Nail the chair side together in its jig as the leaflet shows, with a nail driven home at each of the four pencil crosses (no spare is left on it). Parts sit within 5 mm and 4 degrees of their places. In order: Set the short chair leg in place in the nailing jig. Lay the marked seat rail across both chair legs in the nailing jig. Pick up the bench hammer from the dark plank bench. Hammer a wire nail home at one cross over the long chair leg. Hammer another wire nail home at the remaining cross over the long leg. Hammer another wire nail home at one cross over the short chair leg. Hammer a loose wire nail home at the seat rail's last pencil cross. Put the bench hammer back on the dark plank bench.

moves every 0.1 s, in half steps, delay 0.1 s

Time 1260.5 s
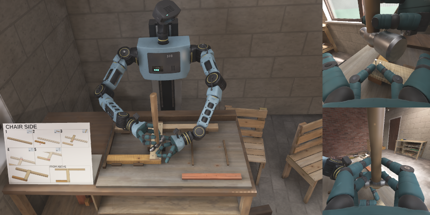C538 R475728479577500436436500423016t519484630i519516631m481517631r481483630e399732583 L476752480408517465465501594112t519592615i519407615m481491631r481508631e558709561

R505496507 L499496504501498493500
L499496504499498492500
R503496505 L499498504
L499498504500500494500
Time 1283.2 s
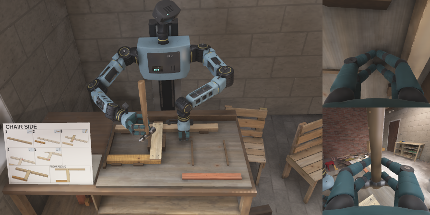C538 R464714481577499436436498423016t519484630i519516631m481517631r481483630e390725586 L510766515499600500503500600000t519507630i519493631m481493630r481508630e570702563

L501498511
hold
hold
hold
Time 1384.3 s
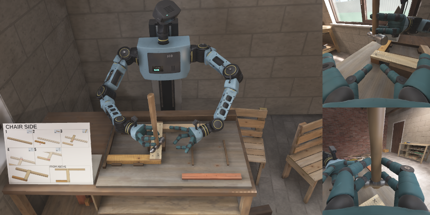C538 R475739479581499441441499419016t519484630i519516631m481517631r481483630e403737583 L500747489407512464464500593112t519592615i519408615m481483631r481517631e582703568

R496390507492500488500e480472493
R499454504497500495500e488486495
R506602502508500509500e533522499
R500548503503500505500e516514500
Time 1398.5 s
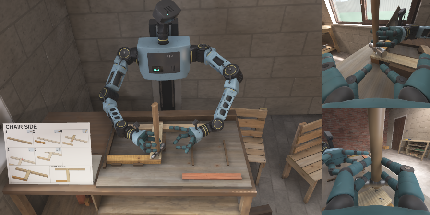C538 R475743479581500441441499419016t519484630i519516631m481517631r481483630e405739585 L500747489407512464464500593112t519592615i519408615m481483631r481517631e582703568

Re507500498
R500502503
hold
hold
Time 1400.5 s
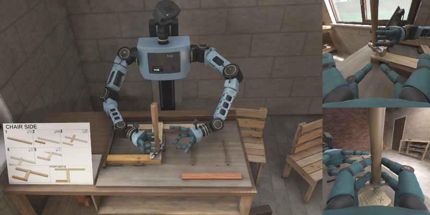C538 R475736479581497441441500419016t519484630i519516631m481517631r481483630e404737583 L500747489407512464464500593112t519592615i519408615m481483631r481517631e582703568

R502548504505500504500e517514502
R496390507492500488500e477472493
R498456506498500496500
R505604504507500511500
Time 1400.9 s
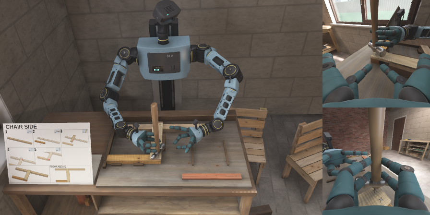C538 R475736479581497441441499419016t519484630i519516631m481517631r481483630e403737584 L500747489407512464464500593112t519592615i519408615m481483631r481517631e582703568

R502550504503500505500
R496390507492500488500e478472492
R499456504498500496500e488486495
R506604502508500509500e534520497
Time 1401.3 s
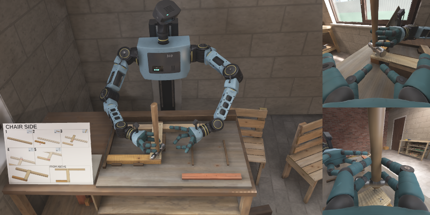C538 R475736479581497441441499419016t519484630i519516631m481517631r481483630e404737584 L500747489407512464464500593112t519592615i519408615m481483631r481517631e582703568

R503548503503500505500e517514499
R496388507491500489500e477474493
R498454506497500497500e490490497
R505604504508498509500e534522500
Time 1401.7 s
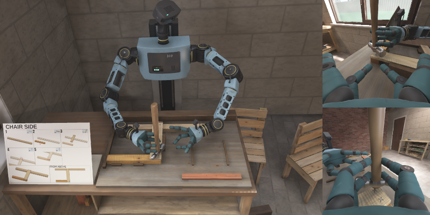C538 R475736479581497441441499419016t519484630i519516631m481517631r481483630e404737584 L500747489407512464464500593112t519592615i519408615m481483631r481517631e582703568

R502550504505498504500e518514500
R495390506492500488500e477474493
R499454504497500497500e489490498
R506604502507500511500e534522500
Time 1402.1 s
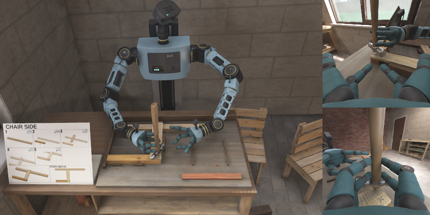C538 R475736479581497441441499419016t519484630i519516631m481517631r481483630e404737584 L500747489407512464464500593112t519592615i519408615m481483631r481517631e582703568

R503548503505500504500e517514502
R496390507492500488500e477472493
R498454506498500496500
R505604504507500511500
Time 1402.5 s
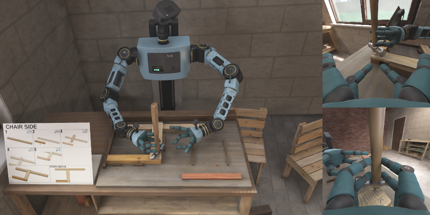C538 R475736479581497441441499419016t519484630i519516631m481517631r481483630e404737584 L500747489407512464464500593112t519592615i519408615m481483631r481517631e582703568

R502550504503500505500
R496390507492500488500e477474493
R499456504497500495500e487488497
R506604502508500509500e533520499
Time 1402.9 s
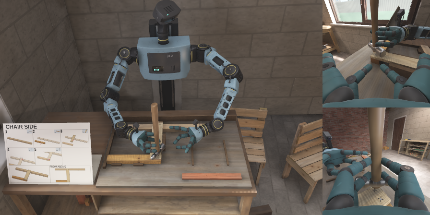C538 R475736479581497441441499419016t519484630i519516631m481517631r481483630e404738584 L500747489407512464464500593112t519592615i519408615m481483631r481517631e582703568

R502548504505500504500e517514502
R496388507492500491500e477472493
R498454506497500497500e488488495
R506604502507498511500e535522499
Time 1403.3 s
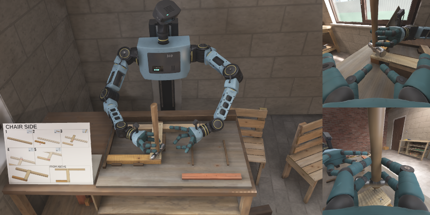C538 R475736479581497441441499419016t519484630i519516631m481517631r481483630e404737584 L500747489407512464464500593112t519592615i519408615m481483631r481517631e582703568

R502548504503498503500e518514500
R496390507492500488500e477474493
R498454506498500496500e489490498
R505604504507500511500e536524501
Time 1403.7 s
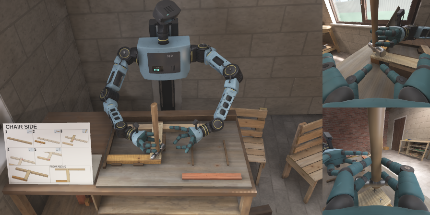C538 R475736479581497441441499419016t519484630i519516631m481517631r481483630e404737584 L500747489407512464464500593112t519592615i519408615m481483631r481517631e582703568

R503550503505500504500e518514500
R496378507492500488500e475470492
R497384510494500492500e466468494
R502502513502500504500e493494499
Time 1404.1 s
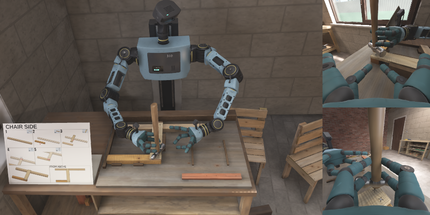C538 R474731479581495441441499419016t519484630i519516631m481517631r481483630e401735583 L500747488407512464464500593112t519592615i519408615m481483631r481517631e582703568

R505588507508500509500
R503584503
R502550501
R500528503
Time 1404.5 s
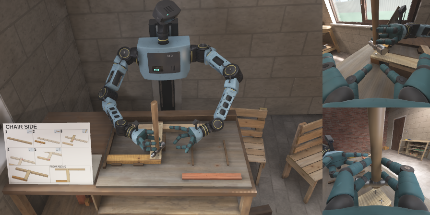C538 R475740479581500441441499419016t519484630i519516631m481517631r481483630e403738584 L500747489407512464464500593112t519592615i519408615m481483631r481517631e582703568

hold
R499502504
hold
hold
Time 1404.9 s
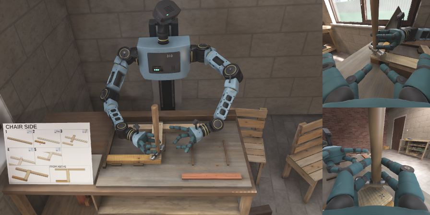C538 R475744480581500441441499419016t519484630i519516631m481517631r481483630e405739585 L500747489407512464464500593112t519592615i519408615m481483631r481517631e582703568

R496410502495500490500
R493356502492500485500
R498472499500500497500e501488490
R504636498511500512500e542524497
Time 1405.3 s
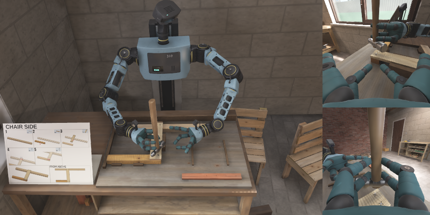C538 R474729479580494441441500419016t519484630i519516631m481517631r481483630e402736584 L500747489407512464464500593112t519592615i519408615m481483631r481517631e582703568

R503560500505500504500e520512498
R495392506493500489500e478474492
R498454506497500497500e490490497
R505602504507498511500e534522500
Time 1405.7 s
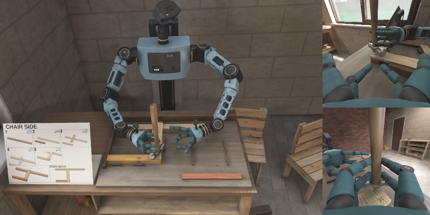C538 R474737478581497441441501419016t519484630i519516631m481517631r481483630e404737584 L500747489407512464464500593112t519592615i519408615m481483631r481517631e582703568

R505548504502500504500e517514499
R498390506492500488500e477474493
R499454504498500496500
R505604504508500509500
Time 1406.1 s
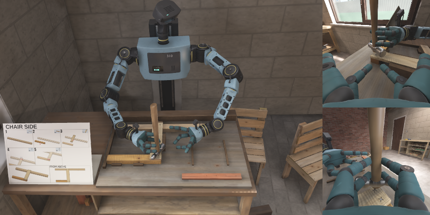C538 R474732478581495441441501419016t519484630i519516631m481517631r481483630e403736583 L500747488407512464464500593112t519592615i519408615m481483631r481517631e582703568

R502548504505500504500e517514502
R496390507493500489500e477472493
R498454506497500497500e487488497
R505604504507498511500e534522500
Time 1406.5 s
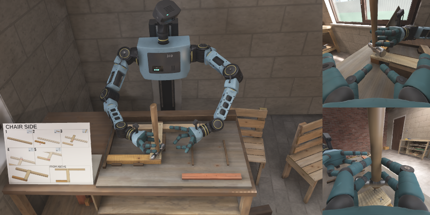C538 R474732478581495441441501419016t519484630i519516631m481517631r481483630e403736583 L500747488407512464464500593112t519592615i519408615m481483631r481517631e582703568

R502550504502500504500e516514500
R498390506492500488500e477474493
R499454504497500495500e490490497
R505604504508500509500e536524501
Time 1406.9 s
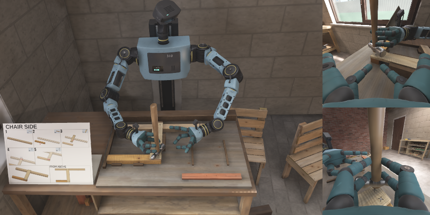C538 R474732478581495441441501419016t519484630i519516631m481517631r481483630e403736583 L500747488407512464464500593112t519592615i519408615m481483631r481517631e582703568

R502548504503500505500e517514502
R496390507492500491500e477472493
R499454504497500497500e490488497
R505604504508498509500e535522499
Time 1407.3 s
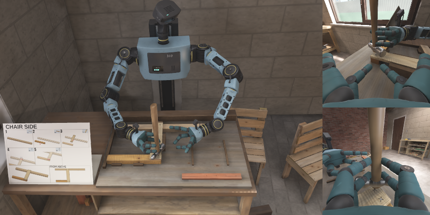C538 R474732479581495441441500419016t519484630i519516631m481517631r481483630e403736583 L500747488407512464464500593112t519592615i519408615m481483631r481517631e582703568

R502548504503500503500e517514499
R496390507492500488500e477474493
R499454504495500496500e490490497
R505604504507500511500e535524499
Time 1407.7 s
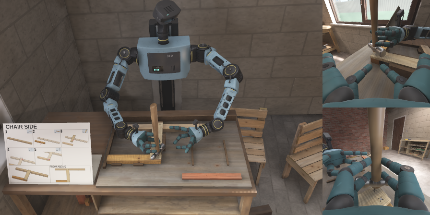C538 R474736478581496441441501419016t519484630i519516631m481517631r481483630e404737584 L500747489407512464464500593112t519592615i519408615m481483631r481517631e582703568

R502550504505500504500e517514502
R496390507493500489500e477474493
R499454504498500496500e490490497
R506604502507498511500e535520499
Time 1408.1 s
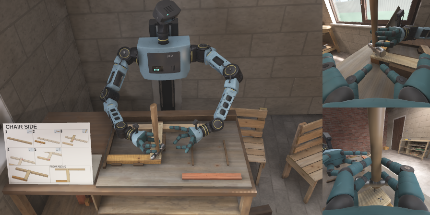C538 R474732479581495441441501419016t519484630i519516631m481517631r481483630e403736583 L500747489407512464464500593112t519592615i519408615m481483631r481517631e582703568

R502548504502500504500e518514500
R496390507492500488500e477474493
R499454507498500496500
R505604504508500509500
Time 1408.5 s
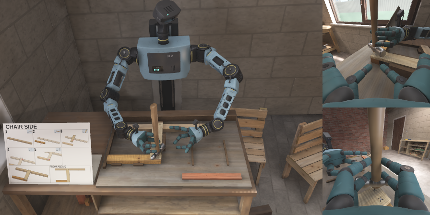C538 R474732478581495441441501419016t519484630i519516631m481517631r481483630e403736583 L500747488407512464464500593112t519592615i519408615m481483631r481517631e582703568

R502548504505500504500
R496390507493500489500e478472492
R499454504495500496500e488486495
R506604502507500511500e534518497
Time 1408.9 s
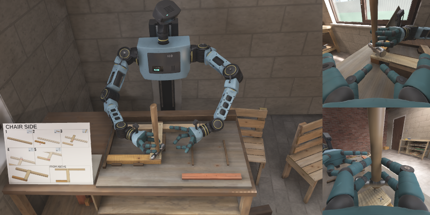C538 R474732479581495441441501419016t519484630i519516631m481517631r481483630e403736584 L500747488407512464464500593112t519592615i519408615m481483631r481517631e582703568

R502550504502500504500e517514499
R496390507493498489500e477474493
R498454506498500496500e490490497
R505604504507500511500e535522499
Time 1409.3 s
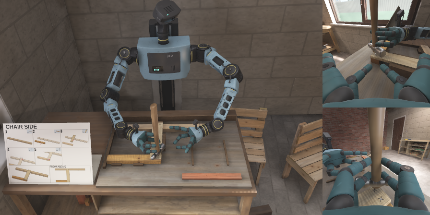C538 R475737478581497441441501419016t519484630i519516631m481517631r481483630e404738584 L500747489407512464464500593112t519592615i519408615m481483631r481517631e582703568

R502550504502500504500e517514502
R496390507492500488500e478474492
R499454504498500496500e490490497
R506604502508500509500e535522499
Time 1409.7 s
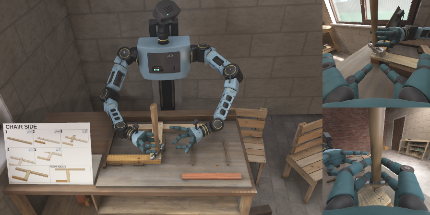C538 R474737479581496441441501419016t519484630i519516631m481517631r481483630e404738584 L500747489407512464464500593112t519592615i519408615m481483631r481517631e582703568

R502550504503500505500e516514500
R496378507492500488500e474470491
R497384510494500492500
R502502510502498504500
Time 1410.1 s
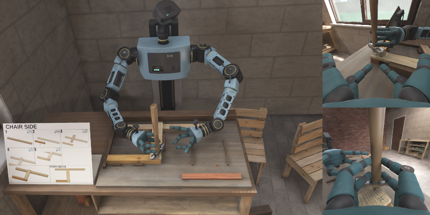C538 R474736478580497441441501419016t519484630i519516631m481517631r481483630e404737584 L500747489407512464464500593112t519592615i519408615m481483631r481517631e582703568

R505588507508498509500
R503584503
R500550503502500501500
R500528506
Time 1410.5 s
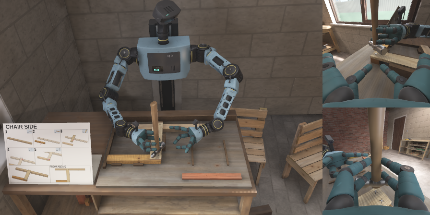C538 R475741479581500441441501419016t519484630i519516631m481517631r481483630e404738584 L500747489407512464464500593112t519592615i519408615m481483631r481517631e582703568

hold
hold
hold
hold
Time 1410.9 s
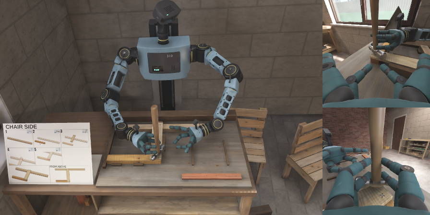C538 R475744480581499441441501419016t519484630i519516631m481517631r481483630e406740585 L500747489407512464464500593112t519592615i519408615m481483631r481517631e582703568

R494410500495500490500e479474490
R492354501492500485500
R497474497500500497500
R507636498511500512500
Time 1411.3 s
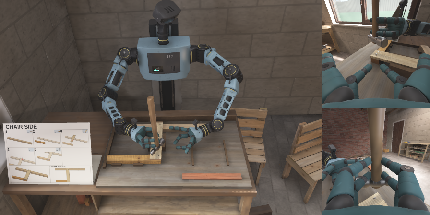C538 R474730479581494441441501419016t519484630i519516631m481517631r481483630e403737584 L500747489407512464464500593112t519592615i519408615m481483631r481517631e582703568

R504562501506500505500e521514500
R498392506493500489500e474470494
R498454506497500497500e484486497
R505604504507500511500e534520500
